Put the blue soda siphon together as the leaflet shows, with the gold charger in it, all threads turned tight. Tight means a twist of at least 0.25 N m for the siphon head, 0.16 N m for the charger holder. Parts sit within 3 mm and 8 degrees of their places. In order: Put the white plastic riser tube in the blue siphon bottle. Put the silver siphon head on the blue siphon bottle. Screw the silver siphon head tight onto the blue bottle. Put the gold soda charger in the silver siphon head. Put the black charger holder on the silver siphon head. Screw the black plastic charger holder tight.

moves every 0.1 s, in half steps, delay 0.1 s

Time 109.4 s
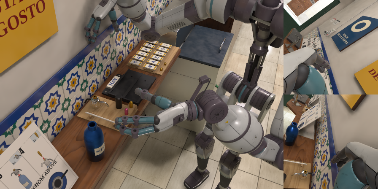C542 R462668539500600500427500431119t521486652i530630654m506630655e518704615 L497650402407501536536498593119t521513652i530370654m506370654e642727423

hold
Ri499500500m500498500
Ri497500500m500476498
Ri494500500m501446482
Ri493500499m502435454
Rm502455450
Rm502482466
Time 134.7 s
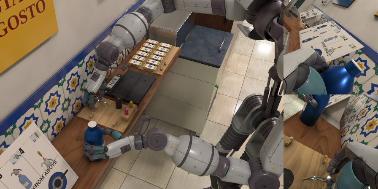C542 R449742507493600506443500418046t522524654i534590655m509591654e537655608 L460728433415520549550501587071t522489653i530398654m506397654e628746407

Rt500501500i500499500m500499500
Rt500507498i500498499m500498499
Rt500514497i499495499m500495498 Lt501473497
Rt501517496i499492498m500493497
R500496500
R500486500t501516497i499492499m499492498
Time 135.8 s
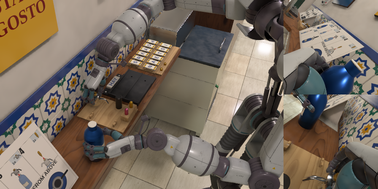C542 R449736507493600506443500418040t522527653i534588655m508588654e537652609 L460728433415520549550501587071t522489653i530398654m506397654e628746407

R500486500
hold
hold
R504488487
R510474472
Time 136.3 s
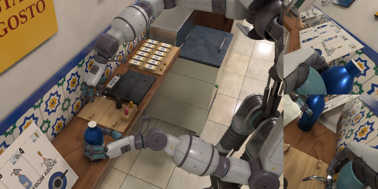C542 R449733507493600506443500418040t522527653i534588655m508588654e537650610 L460728433415520549550501587071t522489653i530398654m506397654e628746407

R514458450
R517446434e478480475
R516440421500498500500e470476467
R513440418e467478462
R511444418e467482455
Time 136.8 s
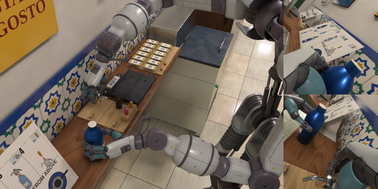C542 R453721493492600505443500418040t522527653i534588655m508588654e532646604 L460728433415520549550501587071t522489653i530398654m506397654e628746407

R507442417498498499500e466480451
R506444414e465480447
R506450414500498500500e464482442
R502448411500498500500e464480438
R500450411500498500500e467480434
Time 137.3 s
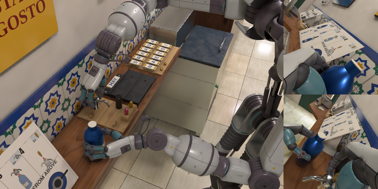C542 R455706469493600505444500417040t522527653i534588655m508588654e523641590 L460728433415520549550501587071t522489653i530398654m506397654e628746407

R501454409498496499500e468482431
R501454409e472480430
R505462410e473484426
R506466414499498502500e478486431
R512482435498496501500e485494450
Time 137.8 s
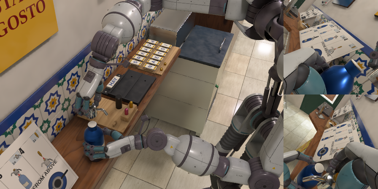C542 R456694444494600504446500416040t522527653i534588655m508588654e515636570 L460728433415520549550501587071t522489653i530398654m506397654e628746407

R516494459
R509498484
R503500497500498500500
hold
hold
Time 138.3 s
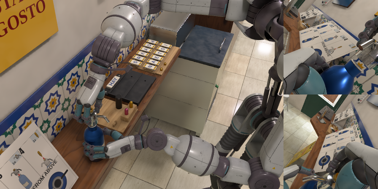C542 R459692434493600503448499415040t522527653i534588655m508588654e513635563 L460728433415520549550501587071t522489653i530398654m506397654e628746407

R501510498498500501500
R501524498497500503500
R502532501
R499526502500506500500
R501516498500532500500e501538490
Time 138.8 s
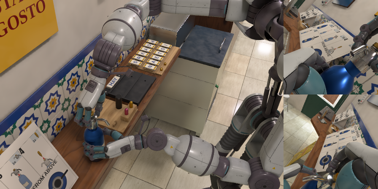C542 R459696434492600502448498414040t522527653i534587655m508588654e513639563 L460728433415520549550501587071t522489653i530398654m506397654e628746407

R501506496500560500500i499491498m500492498e501564475
R501500498499578502500
R499498498501588502500
R497498497502592501500
R497498497502592501500
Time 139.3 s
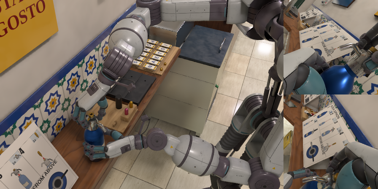C542 R459699434495600505415498448040t521528653i534587655m509588654e512648555 L460728433415520549550501587071t522489653i530398654m506397654e628746407

R499498498503568503500e494498427
R501498498503532503500
hold
hold
hold
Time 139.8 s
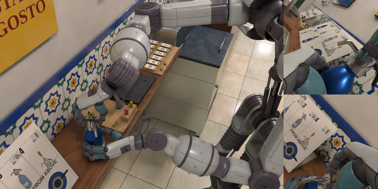C542 R458699434498600507400498502040t521527653i534587655m509588654e511649542 L460728433415520549550501587071t522489653i530398654m506397654e628746407

R500498500
Rt502511498i499494498m500494498
Rt501503500i500498500m500498500
Rt500499500i500501500m500501500
hold
R500500500i500501500m500501500
Rt500499500i500501500m500501500
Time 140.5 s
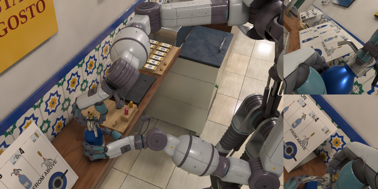C542 R458698434498600508400498502044t521525653i534589655m509590655e511649542 L460728433415520549550501587071t522489653i530398654m506397654e628746407

Rt500497500i500503500m500503500
Rt500495500i500506500m500505500
Rt500497500i500504500m500503500
Rt501499500
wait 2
R500496500
R500480500
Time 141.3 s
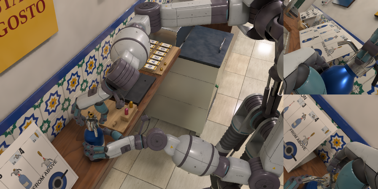C542 R458698434498600508400498502052t521522653i534594655m509594655e511649542 L460728433415520549550501587071t522489653i530398654m506397654e628746407

R500466500
R500460500500494500500
R504462501501482498500t500502500i500497500m500497500
R514464502499460498500t500506500i500494500m500494500e500480544
R524466503495440495500t500509500i500491500m500491500e504484566
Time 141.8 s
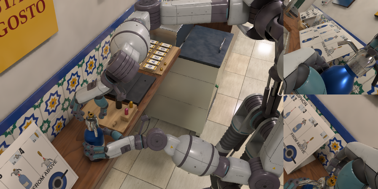C542 R459690434498600508400498496051t521522653i534593655m509593655e511645544 L460728433415520549550501587071t522489653i530398654m506397654e628746407

R538472505495430495500t500511500i500490500m500490500e510494574
R549478503493428494500t500510500i500489499m500489499e513502572
R556492501493428494500t500510500i500489499m500489499e515512565
R551506502493432494500t500510500i500495500m500495500e514518554
R537516500495448495500t500503500i500496500m500495500
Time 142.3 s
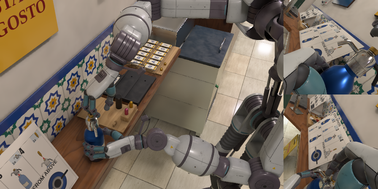C542 R470684434498600504422501438020t522537653i534577654m509577654e513644561 L460728433415520549550501587071t522489653i530398654m506397654e628746407

R523528498495466495500t500503500i500497500
R512540493497484495500i499499500m500498500
R503550488t500508498i499497499m500497499
R501550488t500501500i500499500m500499500
R500538492t500503499i500498500m500498499
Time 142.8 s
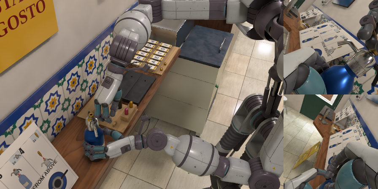C542 R476693433500600501442501418008t522544653i533573654m509572654e515650565 L460728433415520549550501587071t522489653i530398654m506397654e628746407

R499520498t500498501i500501501m500501501
R500508500
hold
hold
R493500479i500499500
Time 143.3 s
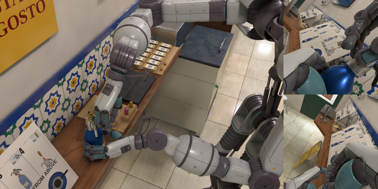C542 R476698432501600501442501419008t522544653i533573655m509572655e515653564 L460728433415520549550501587071t522489653i530398654m506397654e628746407

R485500458
R465500440e486492438
R441500437e485488427
R422500453e487492434
R411504477m500501500e491496450
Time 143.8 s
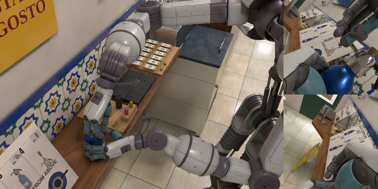C542 R468698421501600501442501419007t522544653i533572655m509572655e513652552 L460728433415520549550501587071t522489653i530398654m506397654e628746407

R408502509e497496472
R411500535e501498496
R427500560t499500500e502500523
R449504577499500502500e505504547
R474498590t498500500e509504571
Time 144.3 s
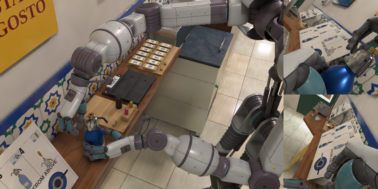C542 R444698426501600501442502419008t522544653i533572655m509573655e512651546 L460728433415520549550501587071t522489653i530398654m506397654e628746407

R502498594t498499500e515502585
R531502588
R556500574
R577502551
R589500525
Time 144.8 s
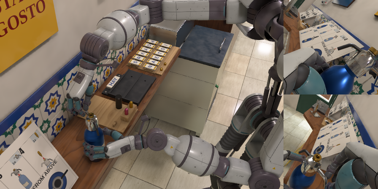C542 R450698449500600501442500419008t520544653i533573655m509573655e516652569 L460728433415520549550501586071t522489653i530398654m506397654e628746406

R591500495t501500500e512498532
R587500471e502496507
R574500444i500499499e491502474
R555502424e482506447
R528504410e475504426
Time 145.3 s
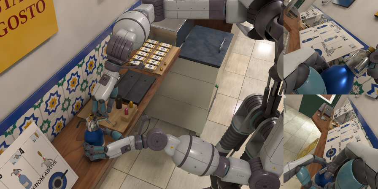C542 R473698443500600500442500419007t521544653i533571654m509572655e519653575 L460728433415520549550501587071t522489653i530398654m506397654e628746407

R500502404e475500414
R471502411e478498410
R447500423e482496416 L500500500
R428500446e489496428
R413500469e493496444
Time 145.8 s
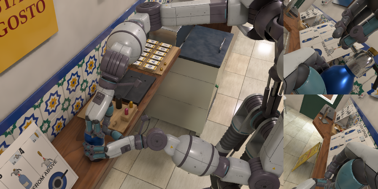C542 R467699420501600501442502418008t521544653i533572654m509572654e513653553 L460728433415520549550501587071t522489653i530398654m506397654e628746407

R406500500m501501500e497494468
R409504528e499498489
R422500555e501500517
R439502574e505502541
R467502588m499499500e509502565
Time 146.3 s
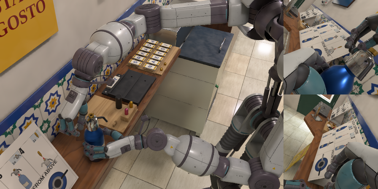C542 R445699425501600501442502418008t522544653i533572654m510573654e512652545 L460728433415520549550501587071t522489653i530398654m506397654e628746407

R494500594t499500500
R524500590
R549500578
R569498557
R584500534e522500569
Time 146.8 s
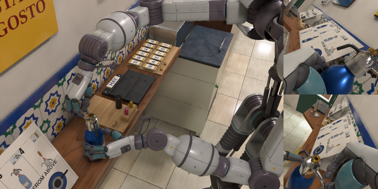C542 R449699448500600501442500419007t521544653i533572654m509572654e516653567 L460728433415520549550501587071t522488653i530398654m506397654e628746407

R592502505e515498544
R591500478e506500514
R579500450e495504482
R562500428i500500501e483504456
R537502413e478504431
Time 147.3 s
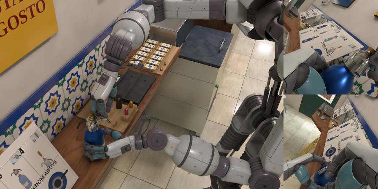C542 R472698444500600500442500419007t521544653i533572654m509571654e519654576 L460728433415520549550501587070t522488653i530398654m506397654e628746407

R508504407e474502416
R478500409m501502501e476498410
R454502419e481498412
R432498439i500500499m501502500e486494423
R415500461m500502500e490492439
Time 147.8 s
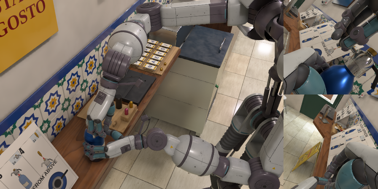C542 R469699421501600501442502418007t521544653i533572655m509572655e513654554 L460728434415520549550501587070t522488653i530398654m506397654e628746407

R407502492
R407500519
R418500547m500499500
R435502569
R460502584e508500558
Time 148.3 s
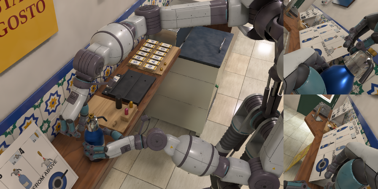C542 R447699422501600501442502418009t522544653i533572654m509573654e512653545 L460728433415520549550501587070t522488653i530398654m506397654e628746407

R484500593e511498578
R516498592e518502590
R543502583e523506594
R566498562e525504586
R582500542t500499500e524504571
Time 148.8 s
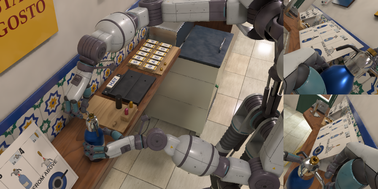C542 R448699447500600501442500419007t521544653i533572654m509572654e516654566 L460728433415520549550501587070t522488653i530398654m506397654e628746407

R590502513e517504549
R591500488i500499500e510504524
R572500475e501502502
R546496471
R522482481
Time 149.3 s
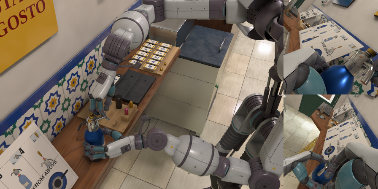C542 R469699448500600501442500419008t521544653i533572654m509572654e520655577 L460728433415520549550501587070t522488653i530398654m506397654e628746407

R506464493501498498500
R498454499500494500500
R497454497500486500500t500498500i500502500m500502500
R485460485501464498500t500495500i500506500m500506500
R470466473501442498500t500491500i500509500m500509500
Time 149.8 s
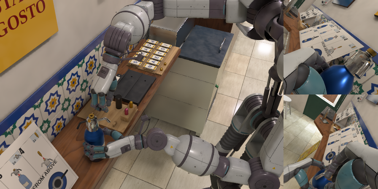C542 R471689446500600501450501414010t521542653i533573654m509573654e518651576 L460728434415520549550501587070t522488653i530398654m506397654e628746407

R455482460501434498500t500490500i500511500m500510500
R450496457499436498500t500489500i500511500m500510500
R457508461498448499500t500489500i500511500m500511500
R469510470500460500500t501489500i500510500m500511500
R483508485500478500500t501491500i500508500m500508500
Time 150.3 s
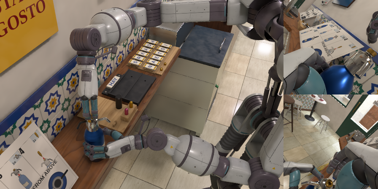C542 R460686436501600500502500400043t521527653i534590654m509590654e513651557 L460728433415520549550501587070t522488653i530398654m506397654e628746407

Rt500495500
hold
hold
Lt501474497i499517498m501511498
hold
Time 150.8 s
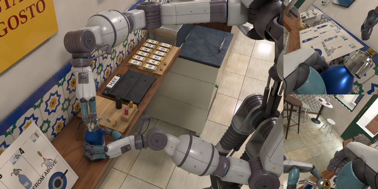C542 R458687435501600500508500400056t521520653i534596654m509596654e512651552 L460728434415520549550501587070t522488653i530398654m506397654e628746407

hold
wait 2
R500506500500492500500
R500512500499486502500
R502516501499484502500
R502518501500484500500
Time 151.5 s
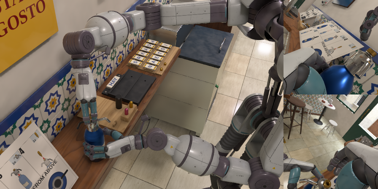C542 R459688434500600500514500401056t521520653i534596654m509596654e512652551 L460728433415520549550501587070t522488653i529398654m506397654e628746407

R500530500500490500500e500506492
R500544500502496501500
R500544500
R500538500t500503500i500499500m500498500
R500522500t500506500i500495500m500495500
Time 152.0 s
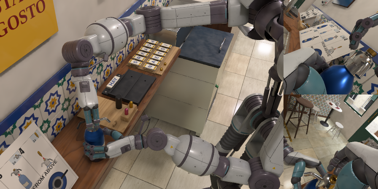C542 R459697435500600501522501402056t521520653i534596654m509596654e513656549 L460728434415520549550501587070t522488653i529398654m506397654e628746407

Rt500506500
Rt500504500i500496500m500495500
Rt500504500i500496500m500495500
Ri500496500m500495500
Rt500498500i500496500m500501500
Rt500505499i500499500m499498499
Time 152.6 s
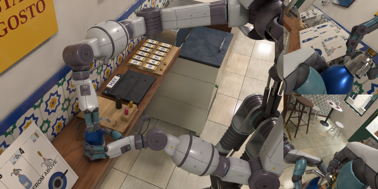C542 R459700435499600501521501402044t521525653i534589655m509590655e513657549 L460728433415520549550501587070t522488653i529398654m506397654e628746407

Rt501515497i499495499m499493498
Rt502524495i499491498m499488497
R500500500500506500500t502524494i499489497m500488496
R500500500500532500500t502524494i499488497m500487496
R500500500500562500500
R502500501498574499500
R502500501498576501500i498489498e511512541
